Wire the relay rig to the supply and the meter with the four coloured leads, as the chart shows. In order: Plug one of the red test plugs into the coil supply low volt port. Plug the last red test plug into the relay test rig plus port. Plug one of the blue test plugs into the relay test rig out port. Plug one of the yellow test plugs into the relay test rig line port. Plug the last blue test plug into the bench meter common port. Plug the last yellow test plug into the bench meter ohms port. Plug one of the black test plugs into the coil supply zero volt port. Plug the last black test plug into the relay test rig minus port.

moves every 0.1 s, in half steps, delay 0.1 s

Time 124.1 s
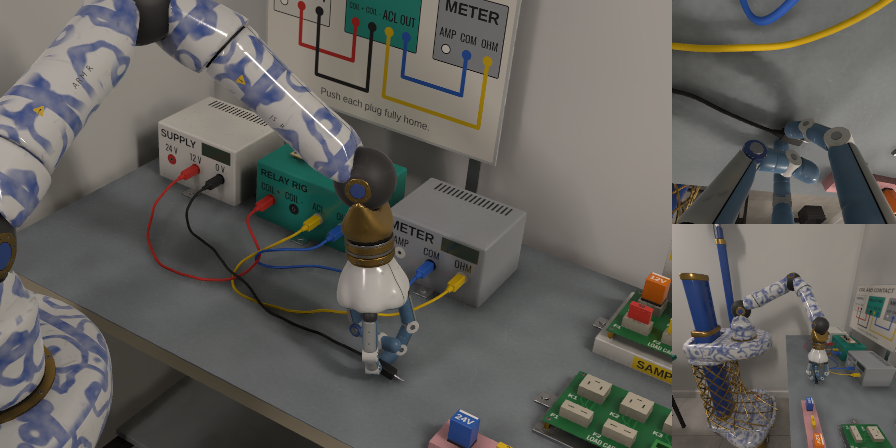C532 R524714512513599490576483437018t500527608i512502642m488502643e450607533

Ri482499490
Rt500500498
hold
Rm518499491
hold
hold
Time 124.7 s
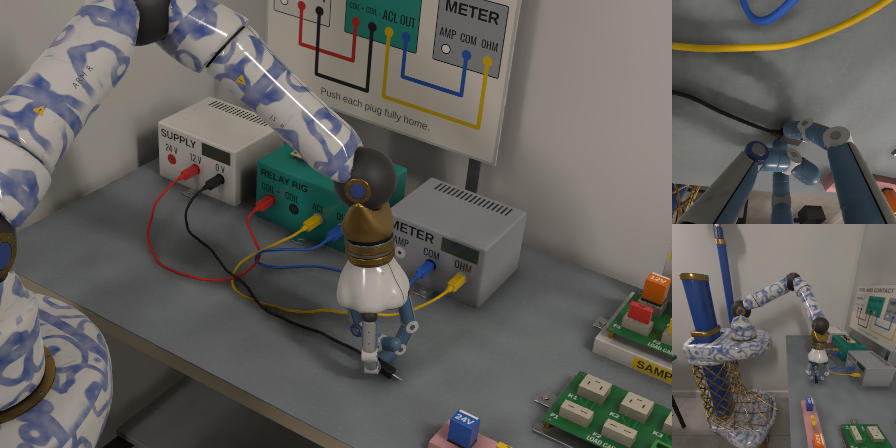C532 R524714512513599490576483437018t500527606i512501642m488501642e450607533

R499480501
R497456503500496500500
R488432516500484500500e462462494
R477422531499470499500
R460438554497454497500
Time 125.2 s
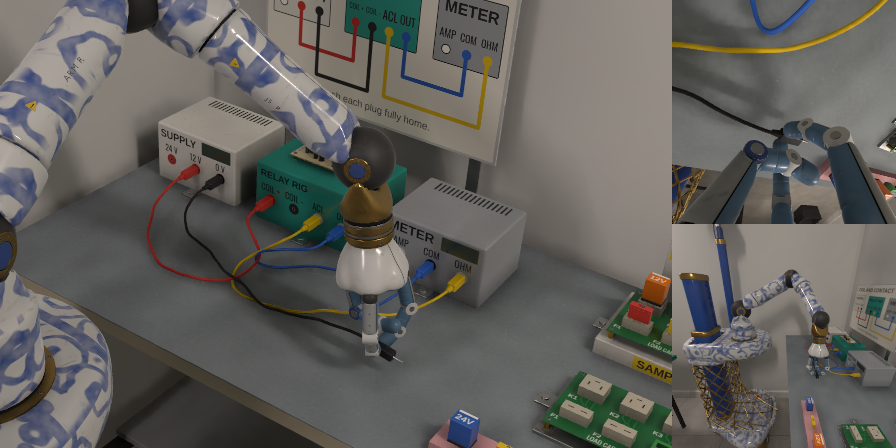C532 R522703515515598491581483443018t500527606i512501642m488502642e442598531

R450462574496442496500
R446484583496438496500
R444496585499438496500
R444500585499440496500e455476489
R443500583499440496500e461480489
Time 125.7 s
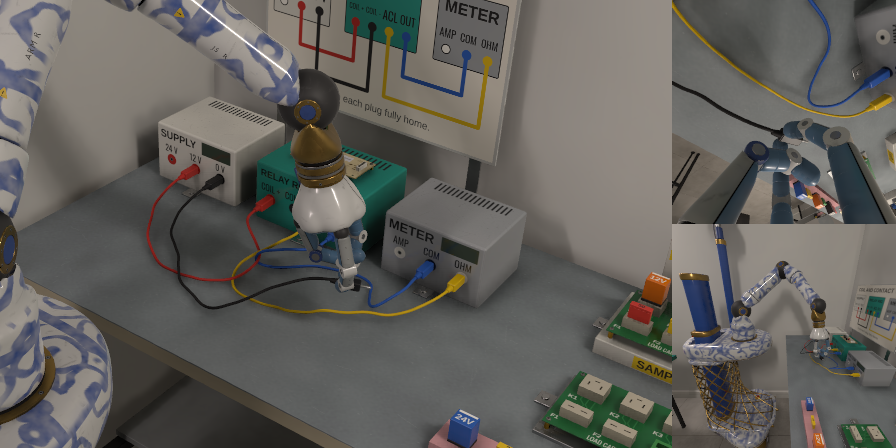C532 R509696535523597499597477494018t500527606i512501642m488502642e426588528

R444502585502438496500e471480486
R449500583502438496500
R449500583502440496500
R448502586504440496500
R454508587504438496500
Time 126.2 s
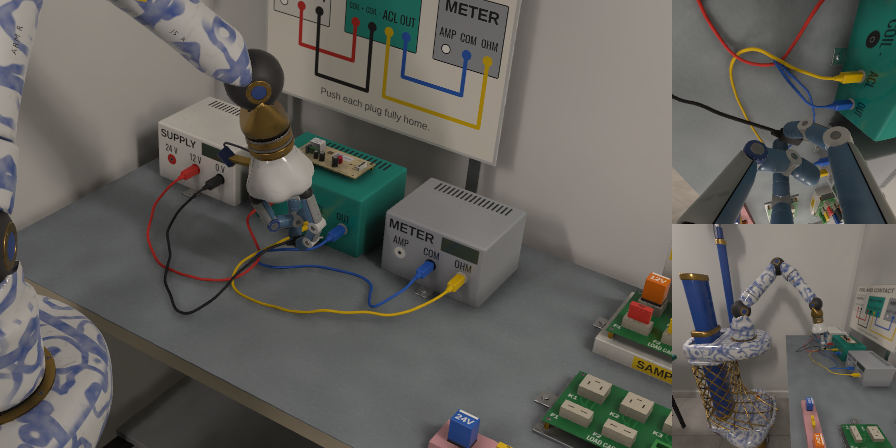C532 R493696559524596513584473547018t500527606i512501642m488502642e421584524

R461514586504440496500
R476528578504452499500
R492540563503466500500
R503540543503482500500
R509532525503494500500
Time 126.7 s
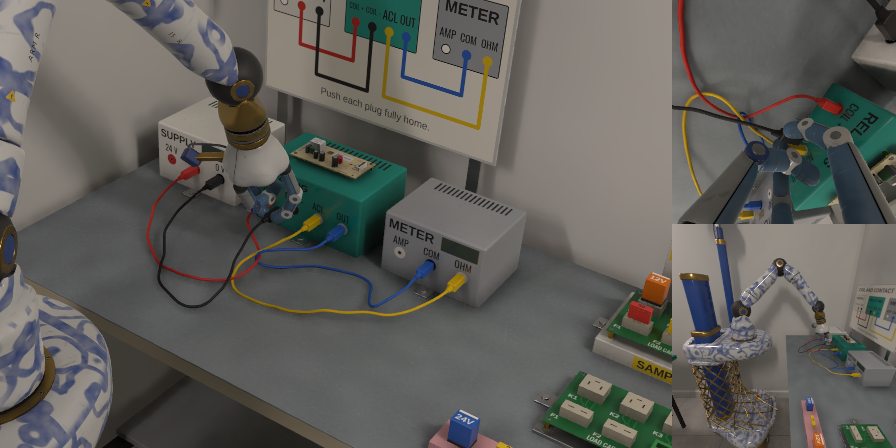C532 R486703580518595524555470578018t500527606i512501642m488502642e428589528

R508516509
R506506500
hold
hold
R504498504
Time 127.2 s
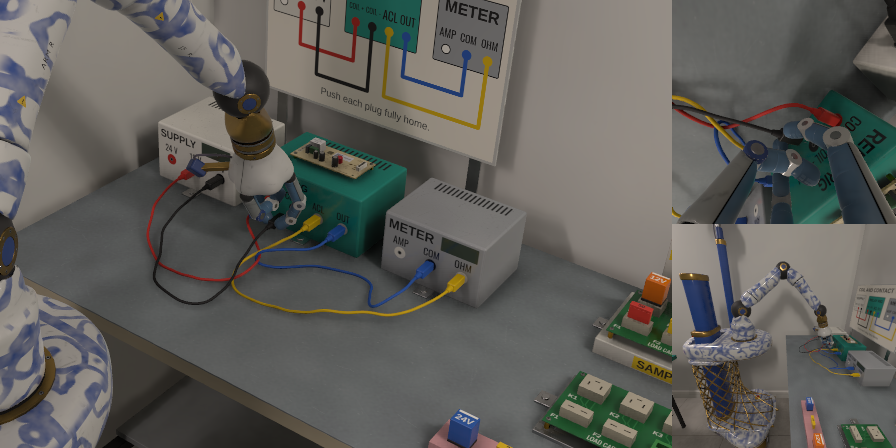C532 R487707582518595526554469578018t500527606i512501642m488502642e430591529

R508496509501502499500
R509496510
R508498509500502500500
R509500510
R509500513
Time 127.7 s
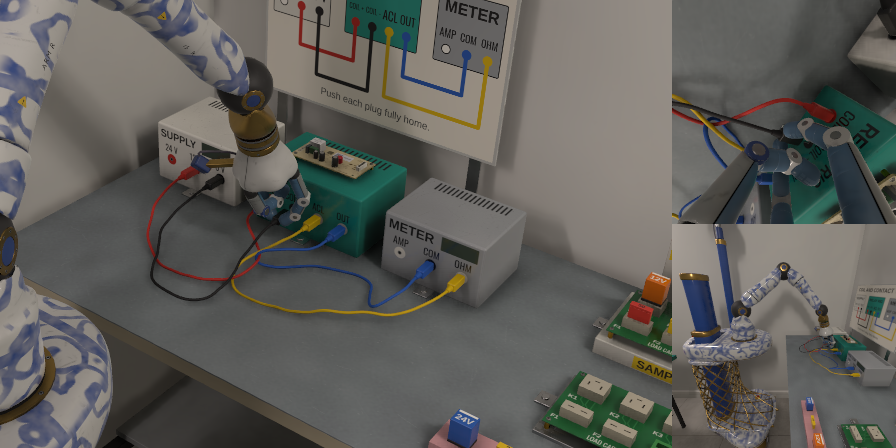C532 R489706584518595526555469577018t500527606i512501642m488502642e430593531

R509500513e497512511
R510498515
R508500512
hold
R501500499
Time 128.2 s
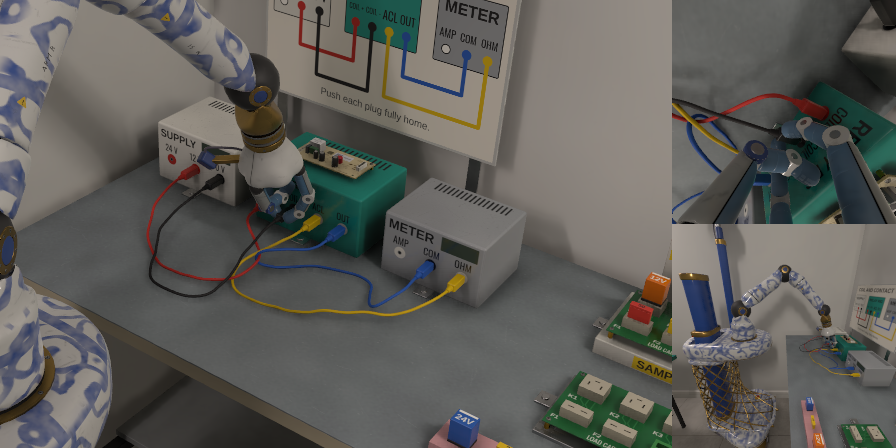C532 R491706586518595525555469577018t500527606i512499641m489499641e430595532

R499500496
hold
hold
hold
Ri508505499m492505499
hold
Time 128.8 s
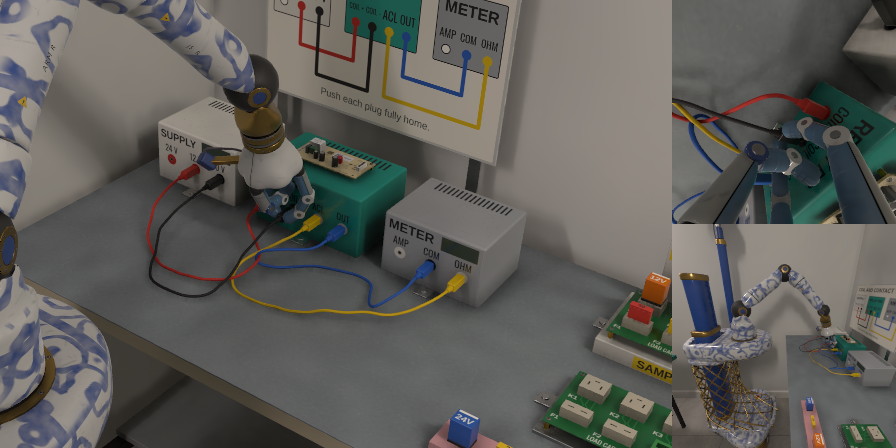C532 R491706586518595526555469577018t500527606i512500641m489500642e430594532

Rt500500501i508505499m492504499
Rt500500502i509506501m491506501
Ri502504504m498504504
Ri496502504m503503504
Rt500500498i493500503m506501503
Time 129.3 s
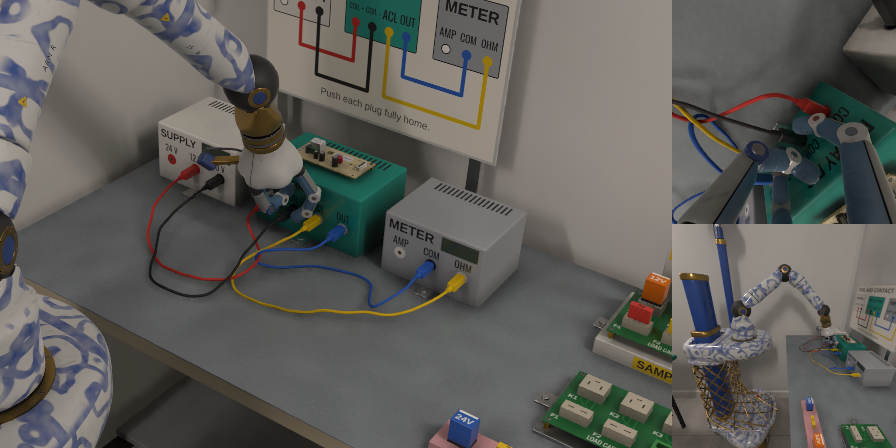C532 R491706586518595526555469577033t500527608i522508643m479508643e430594532

Ri496501503m504501503
hold
hold
hold
R491502490515500492500t500500501
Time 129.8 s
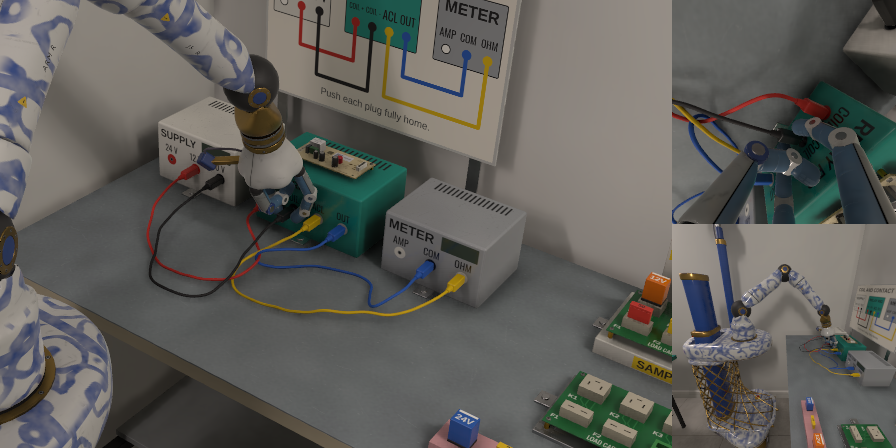C532 R491706586518595526555469577028t500527606i517509646m483509647e430594532

R483506481525498486500
R484504476524498484500t500500502
R487508477515500487500
R490502482512500489500
R493490495510498494500
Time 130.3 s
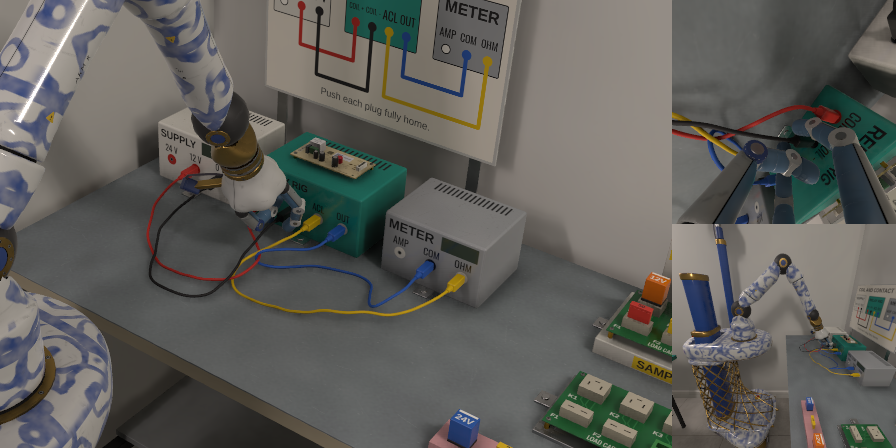C532 R487708580530586541550449571028t500527608i517509647m483509647e452586513

Re536502471
hold
R501500501501500501500
hold
hold
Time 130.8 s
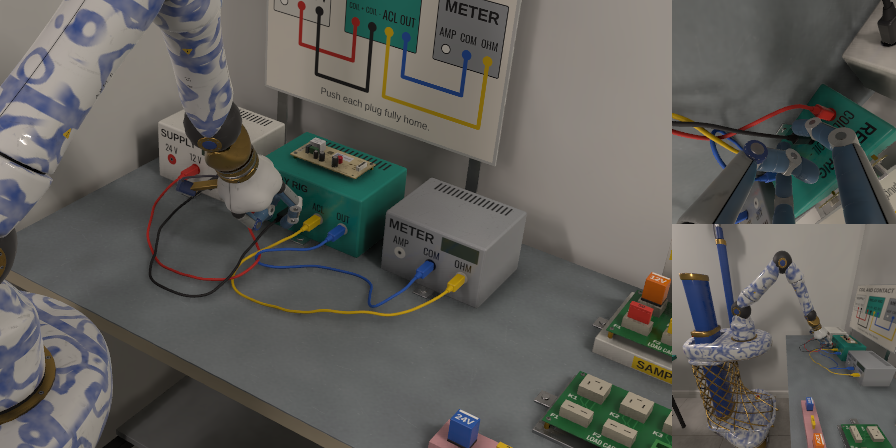C532 R487706581530585544549447569028t500527608i517509646m483509647e456586509

Ri495497500m505497500
Ri488493497m513493496
Ri487493496m513493495
Ri488494495m511494495
Ri486493493m513493493
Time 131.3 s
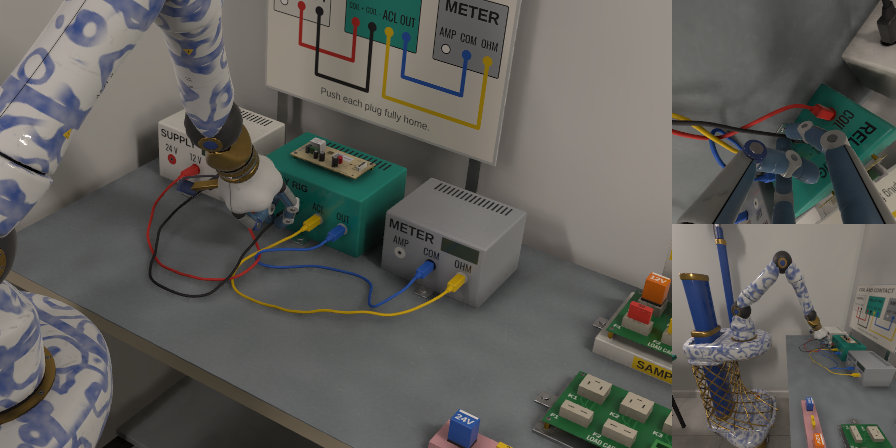C532 R487706581530585544549447569016t500527608i509504645m491504645e456586509

Ri486493492m515493492
Ri486494493
Ri487496493m514496493
hold
Rt500500498
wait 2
R501500504
R505500509
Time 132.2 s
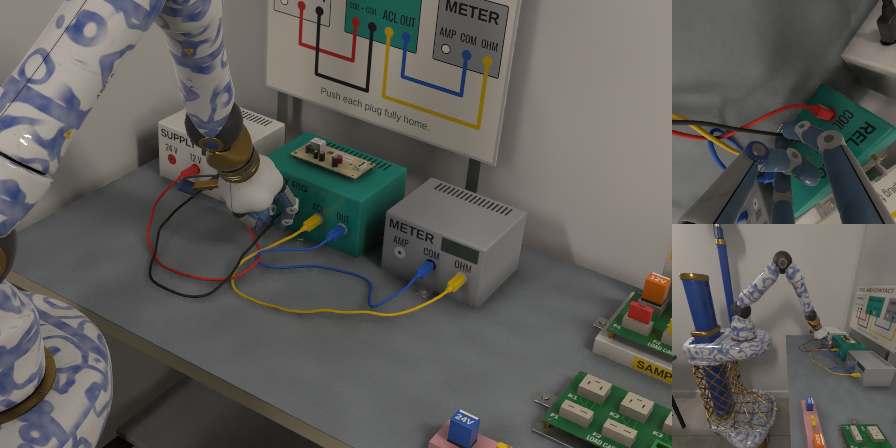C532 R487707581530585544549447569014t500527606i508502645m492502645e456586510

R510498515
R514498519
R517496522
R518496527t500500502
R520496528i487507497m513508497
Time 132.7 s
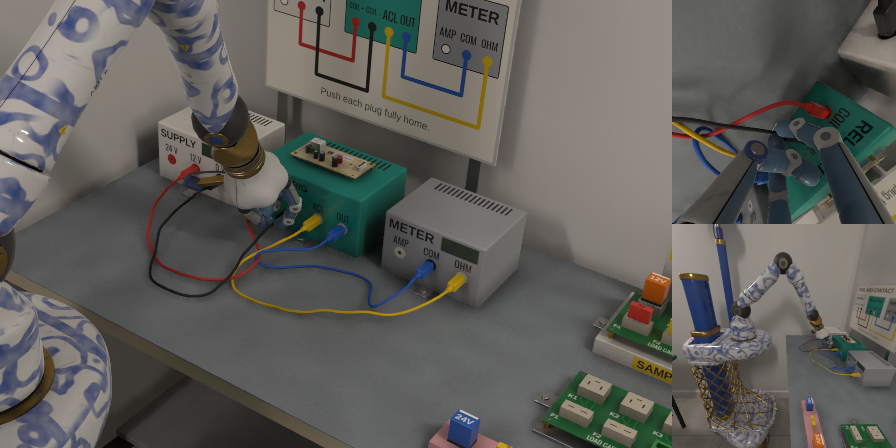C532 R490706584529585543549448570018t500527606i509492642m492491642e452587514

R521494530t500499499i487507497m514508497
R521494530
R518498527
Rt500500499
R513500521
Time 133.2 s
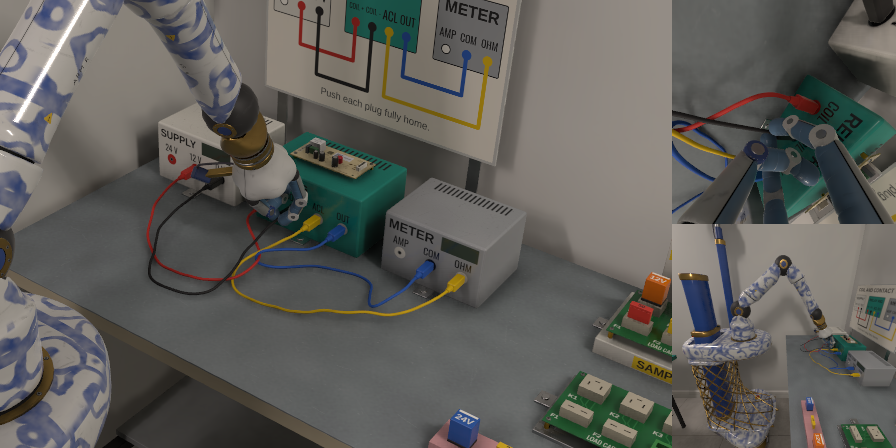C532 R492705587529585543549448570025t500526605i509485639m492484639e445588520

hold
hold
R509502513
R504502507
R499504499
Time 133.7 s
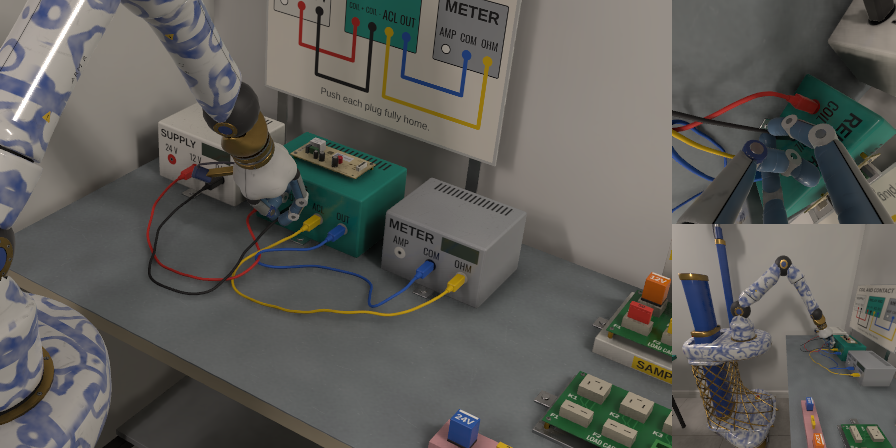C532 R492705587529585543549448570025t500526605i509485639m492485639e447587518

R493504493
R491502490
R489502488
R489500488i487502495m515503494
R491500490i487498493m515499492
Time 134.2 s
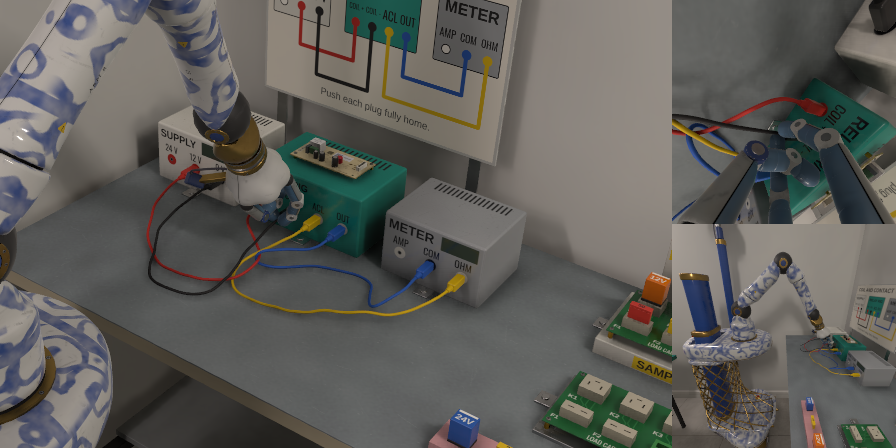C532 R489706584530585543549447569013t500526605i508499645m492498645e454586512

Rt500500501i486495492m515495491
R496500496
Rt500500502i486494491
Rt500500502
Ri503502499m498502499
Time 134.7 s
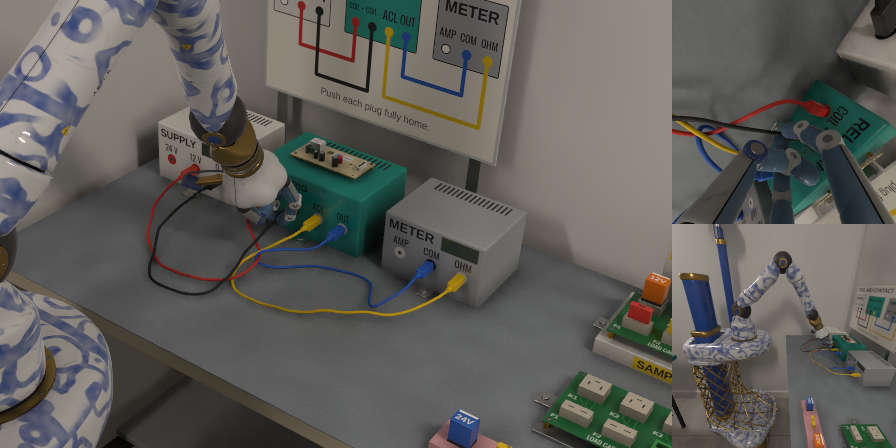C532 R489705583530585544549447569013t500526607i508501645m492500646e455586511

Rt500500498i508505499m492505499
hold
Ri508505499m492504499
Ri508507501m491507501
Ri505506502m494506502
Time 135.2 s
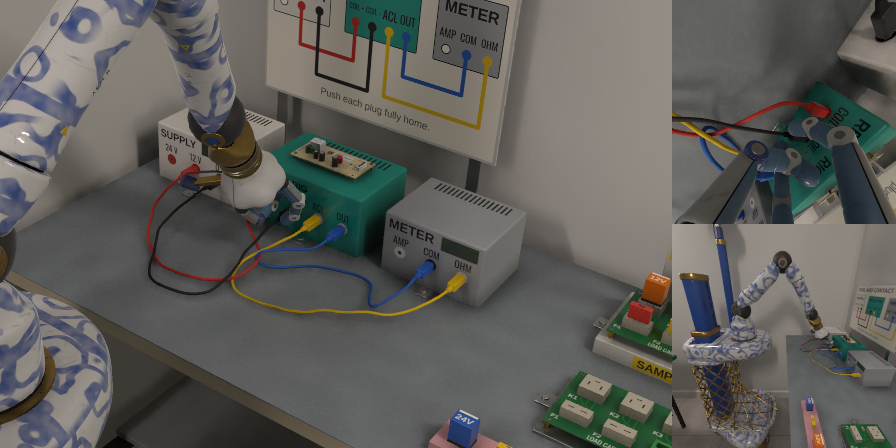C532 R488706582530585544549447569027t500526605i517507644m482506644e455586511

Rt500500501m497505502
hold
Rt500500502i500501501m501501501
Rt500500502
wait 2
R495484491t500468533i498499500m502499500
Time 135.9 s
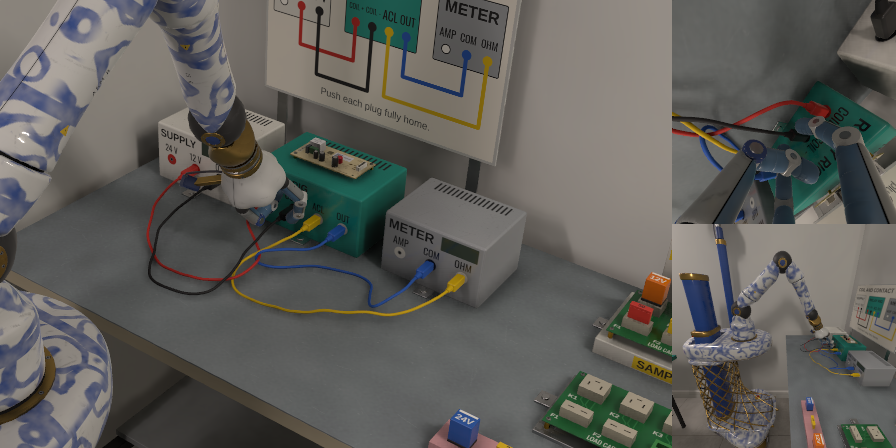C532 R488706583530585544549447569033t500527608i520512647m480511647e455586511

R490468485t500449538i503502500m497502500e477474483
R487466482497500500500t500449530i508505500m491505500e458470492
R487480479493500504500t500465510i513508500m487508500e428474519
R487480482494500505500t500474503i515509500m484509500e393480542
R489470488497500503500t500482501i512507500m488507500e392486538
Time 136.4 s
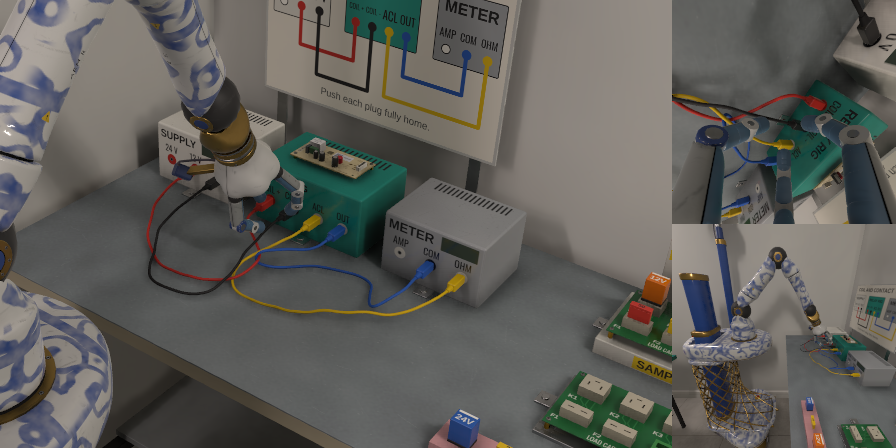C532 R485699578528587541550450571055t500466647i531518647m469518647e439579513

R488468487496500501500i508504500
R490474482494502503500
R480464472488502508500
R467446454479500513500
R464438444472500517500
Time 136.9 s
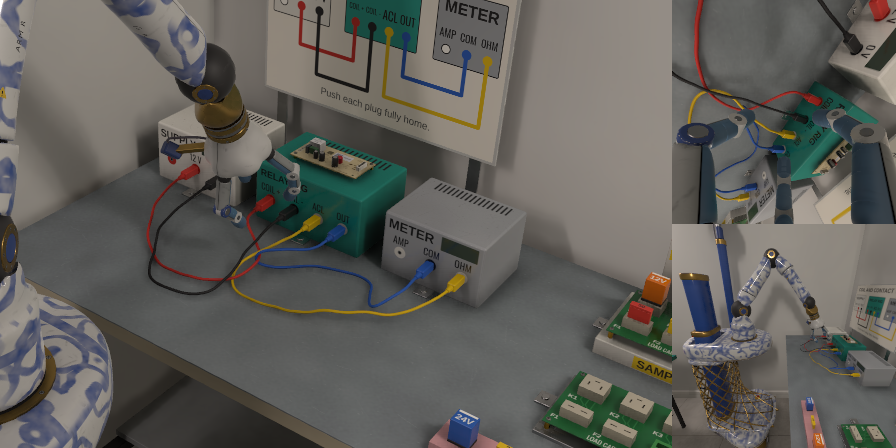C532 R480688571522591534552459575074t500455647i539522647m462522647e418575513

R466444444471502518500
R474456456474502515500
R481468469479502513500
R490482482487502509500
R496492493
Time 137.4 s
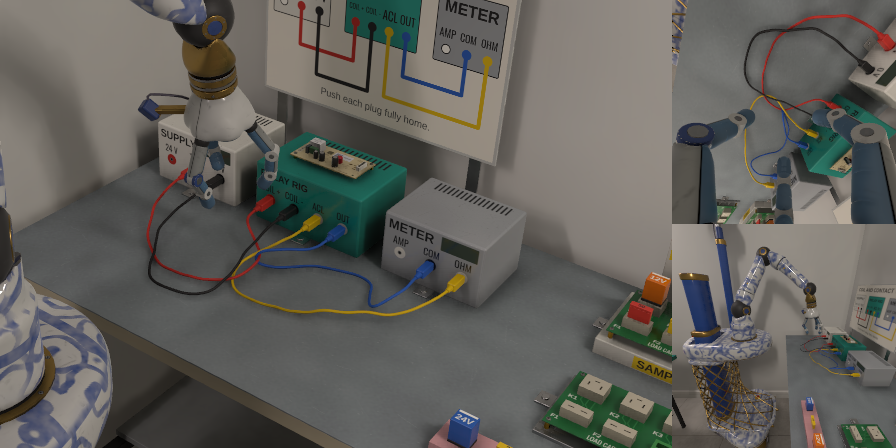C532 R473677560510598515557481580074t500455647i539522647m462522647e410573510

hold
hold
hold
hold
hold
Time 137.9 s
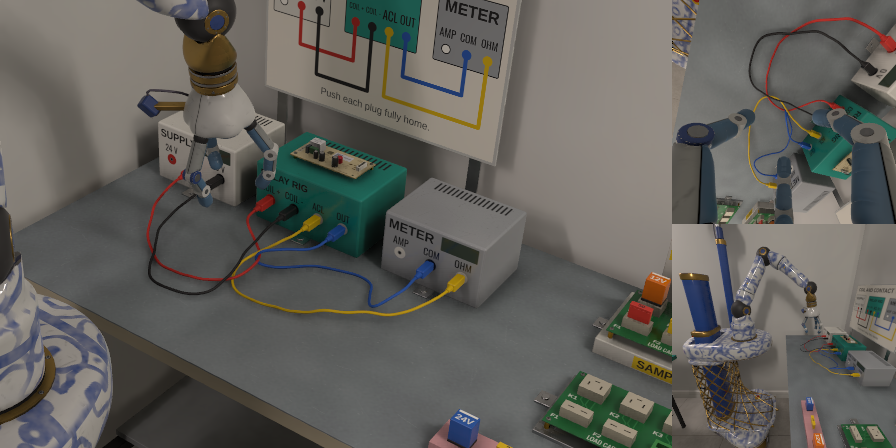C532 R472677560510598515557482580074t500455647i539522647m462522647e410573510

hold
hold
hold
hold
hold
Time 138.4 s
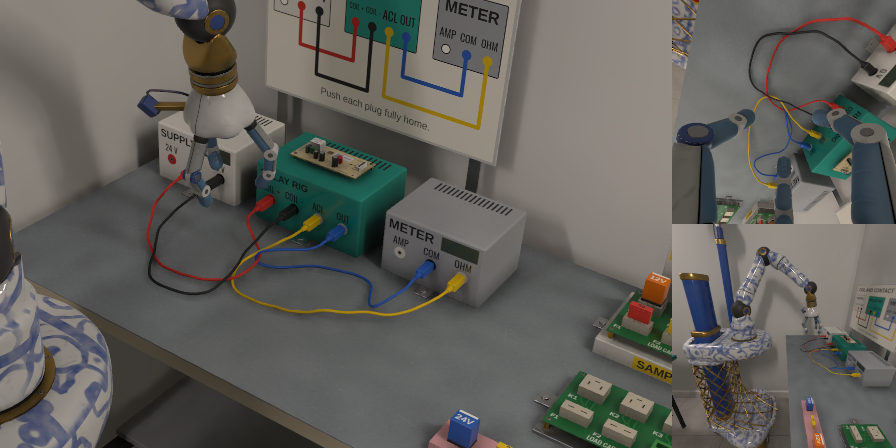C532 R473677560510598515557482580074t500455647i539522647m462522647e410573510

done
